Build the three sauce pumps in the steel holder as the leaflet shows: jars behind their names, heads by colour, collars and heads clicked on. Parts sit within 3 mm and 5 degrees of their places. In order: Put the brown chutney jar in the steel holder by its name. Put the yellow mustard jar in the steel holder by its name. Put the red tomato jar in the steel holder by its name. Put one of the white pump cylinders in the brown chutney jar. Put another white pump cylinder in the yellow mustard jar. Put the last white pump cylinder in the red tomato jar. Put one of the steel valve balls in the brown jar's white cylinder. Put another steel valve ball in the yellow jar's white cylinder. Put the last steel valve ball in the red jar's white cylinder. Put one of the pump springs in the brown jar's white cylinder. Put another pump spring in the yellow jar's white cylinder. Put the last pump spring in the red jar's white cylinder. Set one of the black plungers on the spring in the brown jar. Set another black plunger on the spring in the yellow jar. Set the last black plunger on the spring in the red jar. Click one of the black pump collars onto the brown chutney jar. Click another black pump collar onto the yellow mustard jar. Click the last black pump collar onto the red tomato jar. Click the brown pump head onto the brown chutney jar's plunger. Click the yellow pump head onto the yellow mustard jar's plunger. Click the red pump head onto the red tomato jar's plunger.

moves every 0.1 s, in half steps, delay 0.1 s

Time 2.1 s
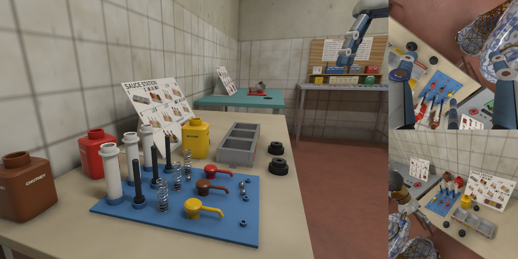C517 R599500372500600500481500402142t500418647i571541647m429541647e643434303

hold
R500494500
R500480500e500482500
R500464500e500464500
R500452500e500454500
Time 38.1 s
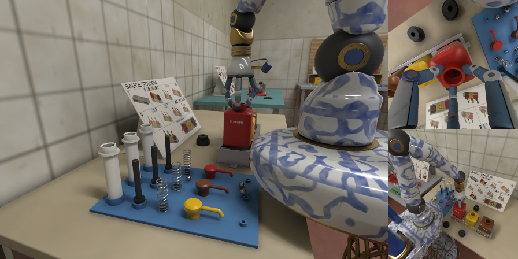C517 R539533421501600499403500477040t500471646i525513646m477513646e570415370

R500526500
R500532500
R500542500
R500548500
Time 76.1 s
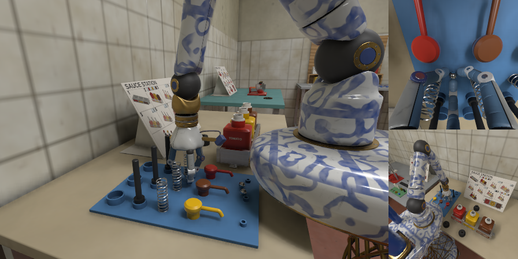C517 R497576380500600500426500433020t500482646i515508646m484509646e522437362

Rt500505500m504498500
Rt500506500i495497500m505497500
Rt500505500i495498500
Rt500501500i499500500m502499500
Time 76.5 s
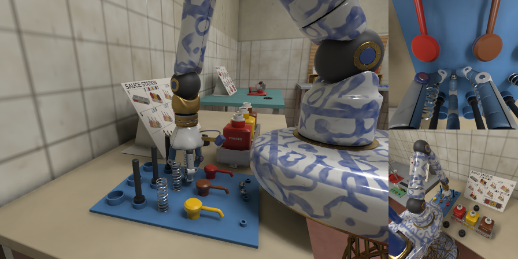C517 R497576380500600500426500433014t500487647i513507647m485508647e522437362

Rt500503498i494497497m506497497
Rt500506496i490495494m510494494
R502504499
R504500498i492496495m509495495
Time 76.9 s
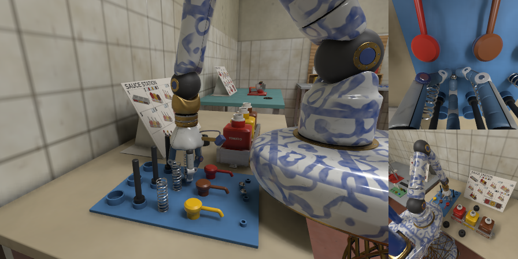C517 R497576380499600500425500433011t500488646i511506647m486508647e522437363

R502492499
R502472499i492496496
R501450502
R504424505e553458468
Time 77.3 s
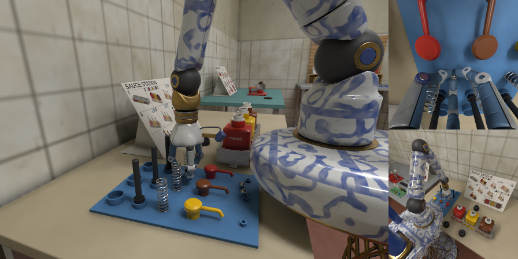C517 R497572380500600500426500433011t500488646i512506646m486508646e524435361

R506408508e570450467
R510398513
R514398520
R519398531
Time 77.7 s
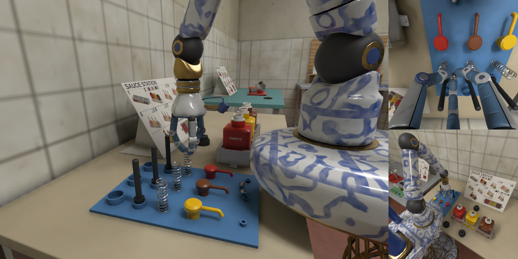C517 R499552382499600500426499433011t500488646i512506646m486508646e538425356

R524402542
R532408553
R542418564
R549430579
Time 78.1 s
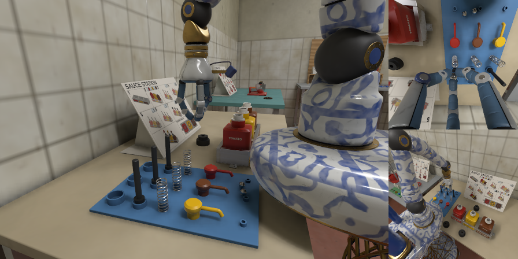C517 R505532392499600500426499433011t500488646i512506646m486508646e557417360

R554444590
R559460596
R563474601
R566488606
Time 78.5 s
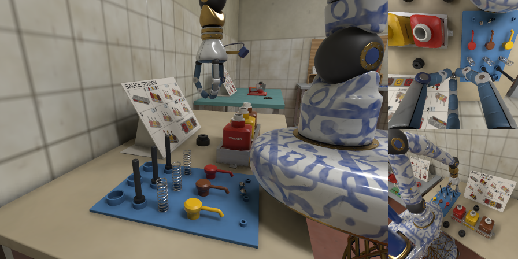C517 R516521410499600499426499433011t500488646i512506646m486508646e569415366

R568498610
R568506610
R568512611e425518529
R568516611
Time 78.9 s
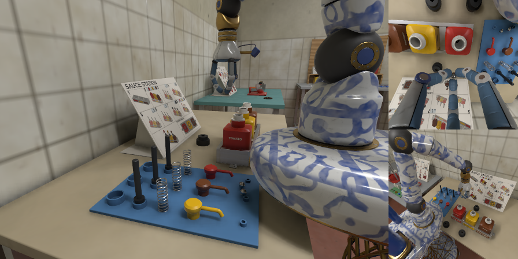C517 R531521432499600499426499433011t500488646i512506646m486508646e563416369

R567516608
R566518606
R565520604
R564524602
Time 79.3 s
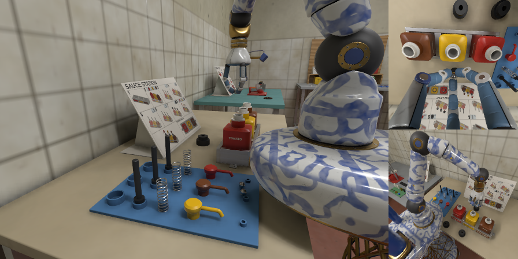C517 R545525454500600499426499433011t500488646i512506646m486508646e550422381

R562528599e479546585
R557532588
R545538572
R528540544
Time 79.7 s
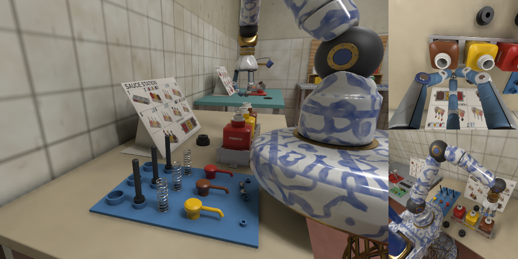C517 R557531473500600499426499433011t500488646i512506646m486508646e546431399

R513536523
R503520507
hold
hold
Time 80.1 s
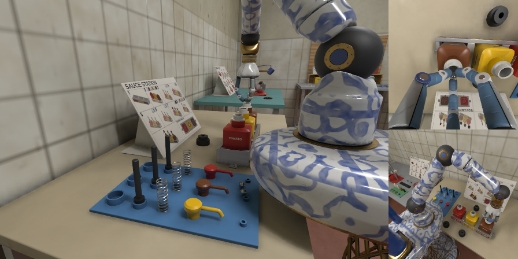C517 R559537478500600499426499433011t500488646i512506646m486508646e546436407

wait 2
Rt500503498i494497497m506497497
R500498500t500501500i499499500m501499500
Rt500499500i501500500m499500500
Rt500499500i501501500m499501500
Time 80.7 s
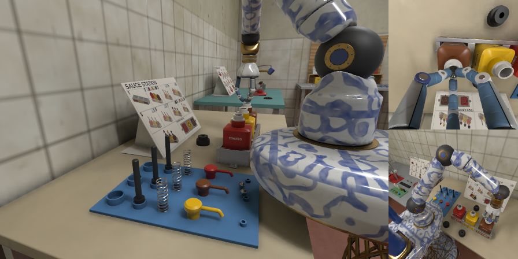C517 R559537478500600500426500433012t500488646i512506646m486508647e546436406

Rt500498500i502501500m498501500
R500498500t500497500i502502500m498501500
R500490500i502502500
R500482500t500497500m500500499
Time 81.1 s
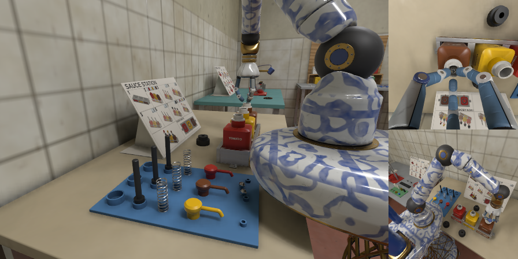C517 R559537478500600500426500433017t500485646i514507647m484509647e546436406

R502478499i501501500m501500500
R500480500m501500500
R500486500t500499500
hold
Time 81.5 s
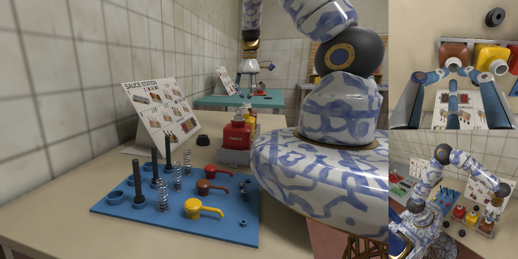C517 R560533478500600500426500433020t500482646i515509647m484509647e547435405

hold
hold
B496500500
B485500501
B470499501
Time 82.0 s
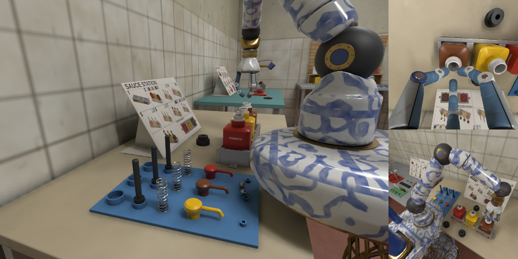C517 R560532478500600500426500433020t500482646i516509647m484509647e547434405

B457499502
B447499502
B444499502
B446499502
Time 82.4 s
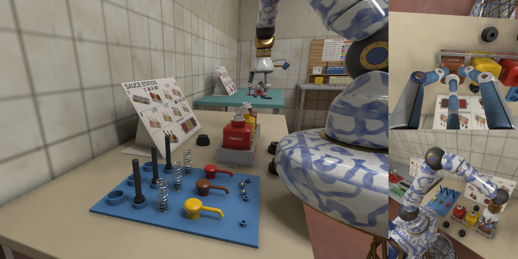C517 R575532472500600500426500433020t500482646i515509647m484509647e563434399

B453499502
B464499501
B480500501
hold
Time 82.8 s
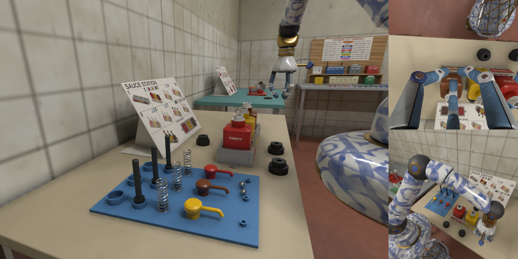C517 R593532465499600500426500432020t500482646i516509647m484509647e581434392

hold
hold
hold
hold
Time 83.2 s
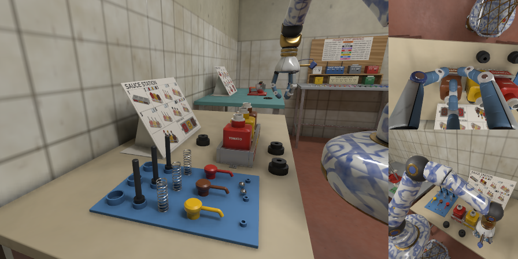C517 R594532464500600500427500432020t500482646i516509647m484509647e583434391

hold
hold
R499498498
R492488488500504500500
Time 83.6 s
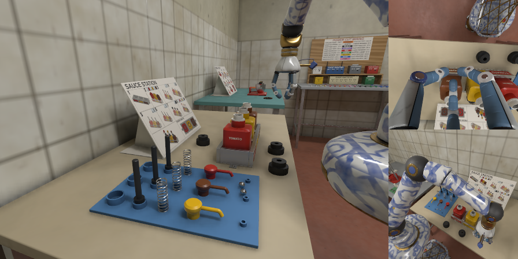C517 R594532464500600500427500432020t500482646i516509647m484509647e583434391

R484480475500510500500
R467486449500520500500
R451500424500530500500
R440512407498536501500e483474426
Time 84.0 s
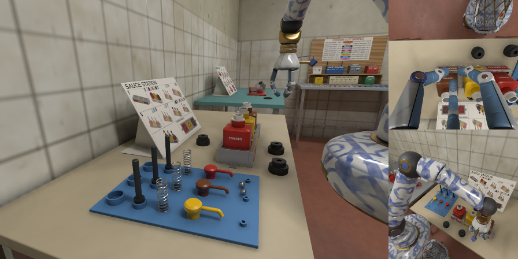C517 R589529456500600500420500440020t500482646i516509647m484509647e582431385

R436518402498538501500
R432524399497540499500
R433526397497540499500
R432530395498540501500e490488432
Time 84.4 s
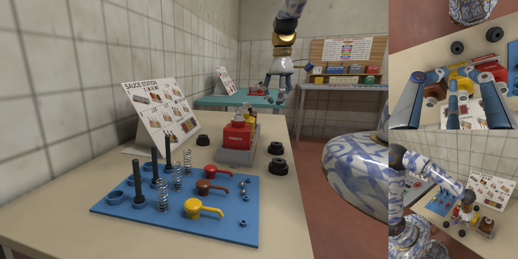C517 R575533436500600500406500465020t500482646i516509647m484509647e579426369

R431532393498542501500e486494434
R430532394497542499500e483500435
R431534393497542499500e483504437
R432534395498540501500e479508437
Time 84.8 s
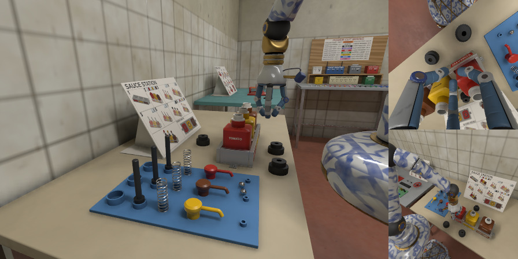C517 R561540413500600501400500495020t500482646i515509647m484509647e577424355

R433534397498540501500e476512436
R432536399498540501500e474518437
R436538402498538501500e473522438
R438538408498536501500e473526440
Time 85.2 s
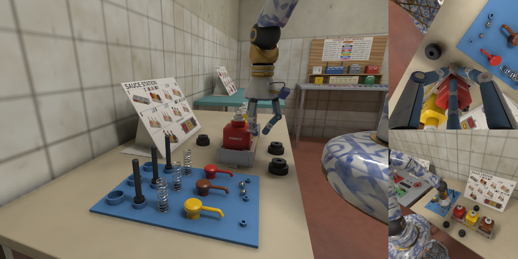C517 R546548392501600501403501524020t500482646i516509647m484509647e571427341

R440542411499536503500e473530442
R447546421499532503500e471534449
R456546435498526501500e470534461
R473544462498516501500e471530481
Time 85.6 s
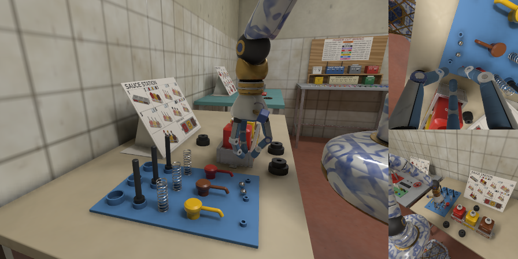C517 R535557374501600501412500547020t500482646i516509647m484509647e565433328

R488538484e475522499
R496524497e484510508
Re494502507
hold
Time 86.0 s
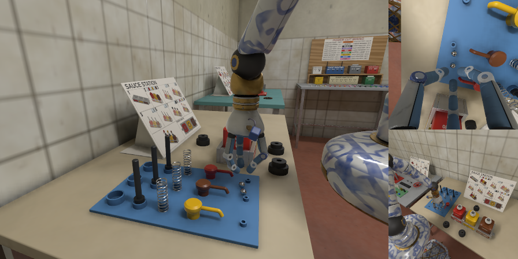C517 R532564370501600500414500552020t500482646i516509647m484509647e560438325

hold
hold
Re504490518
R501500502e511476546
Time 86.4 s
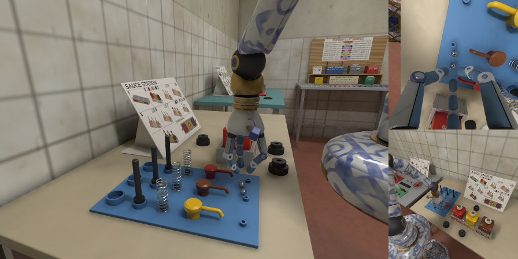C517 R532564370500600500414500551020t500482646i516509647m484509647e560438326

Re517468565
Re519470568
Re519476564
R498498501e517482558
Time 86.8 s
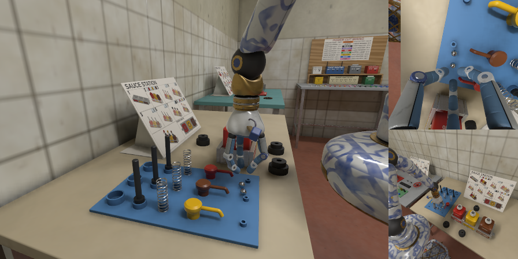C517 R532564371500600500414500551020t500482646i516509647m484509647e563433337

Re515486555
Re512488549
hold
hold
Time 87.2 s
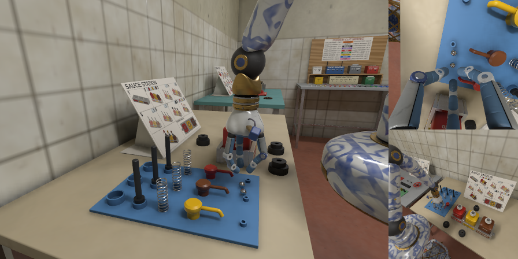C517 R532564371500600500414500551020t500482646i516509647m484509647e566430348

R500500500500500500500
hold
hold
R502512499
R502528499
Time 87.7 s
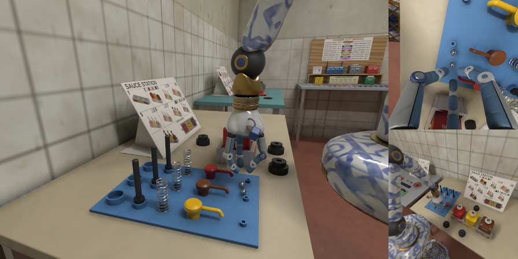C517 R532564371500600500414500551020t500482646i516509647m484509647e566430349

R503542501
R501548502
R501542502
R501532502
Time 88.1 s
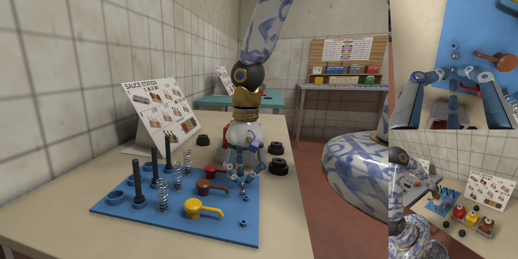C517 R533572371500600500414500552020t500482646i516509647m484509647e561434352

R502516499
hold
hold
R500502500t500502500i498499500m502499500
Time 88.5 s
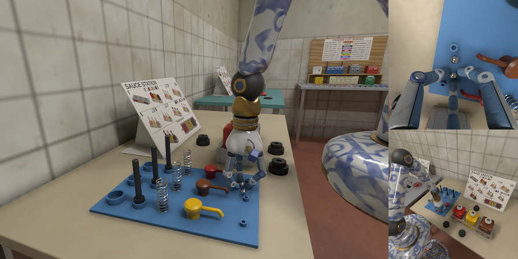C517 R533576371500600500414500552020t500482646i515509647m484509647e558437354

Rt500504500i496497500m504497500
Rt500505500
Rt500505500i495498500m505498500
Rt500505500i495498500m506497500
Rt500501500i498499499m503499499
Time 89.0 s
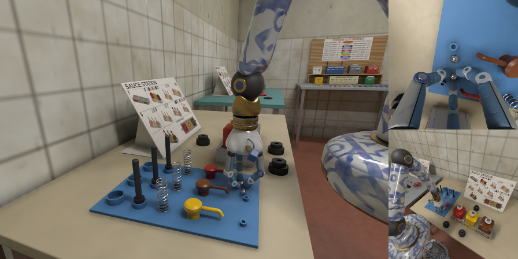C517 R533576371500600500414500552014t500486647i513507647m485508647e558437354

Rt500503498i494496496m507496496
Rt500506496i491494494m510494494
Ri492495495
R501500497i492496496
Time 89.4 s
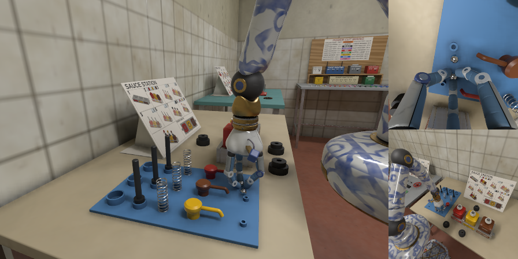C517 R533576371500600500414500552012t500487646i511506646m486507647e558437354

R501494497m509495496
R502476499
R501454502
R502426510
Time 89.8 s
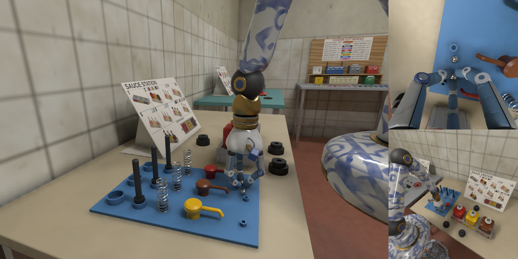C517 R533574371500600500414500551011t500487646i511506646m486507647e559435353

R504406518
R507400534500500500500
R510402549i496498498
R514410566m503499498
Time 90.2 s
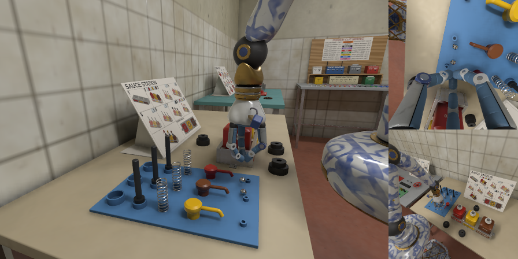C517 R534556374499600500414499551000t500491644i506503644m493504644e573425350

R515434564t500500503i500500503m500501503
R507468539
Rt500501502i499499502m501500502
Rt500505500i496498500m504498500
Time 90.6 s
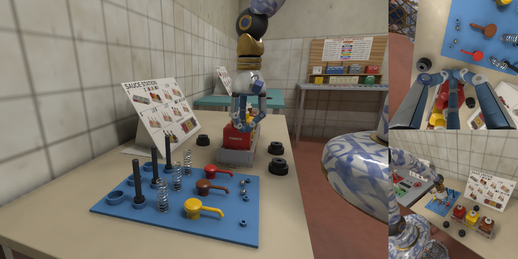C517 R536542386499600500414499551002t500491647i507504647m492505646e583421352

R500500500500500500500t500502499i498499499m502499499
R498494490500502500500t500500499i500500499m500500499
R495490476500504500500t500494499i504502499m496502499
R492514460500504500500t500491500i508505500m493504500
